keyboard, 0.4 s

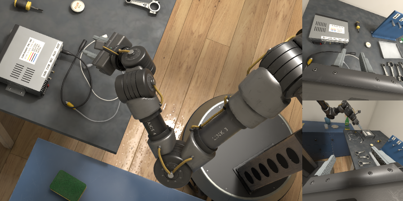R 388 1101 946, -58 37 -72, -81 -36 47, 110. L -22 1234 580, -60 62 51, 54 -15 83, 41. Camera 2243, 12 94 32, 99 -12 0

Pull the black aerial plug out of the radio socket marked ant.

L> a32 f34 w15 k9 q9 l4 x13
